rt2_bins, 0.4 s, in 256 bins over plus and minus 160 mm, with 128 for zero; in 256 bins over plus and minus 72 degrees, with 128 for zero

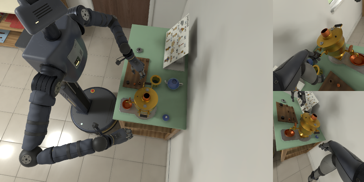R 428 -340 269, 0 0 -100, 73 68 0, 96, tips 15 -12 123, 21 106 124, 4 106 125, -13 107 122, -28 104 102. L 447 113 234, 6 -7 -100, -90 42 -9, 49, tips 15 -16 124, 24 -81 125, 6 -80 125, -10 -41 66, -21 -39 59. Base. Camera 542 -484 1313, -7 40 -92, 98 19 1

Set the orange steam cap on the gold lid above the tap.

0 128 128 128 128 128 128 0 128 128 128 128 128 128 128 128 128 128 128 128 128 128 128 112 145 44 130 127 98 166 128 125 128 128 135 128 128 132 128 128 128 128 128 128 128 128 128 128
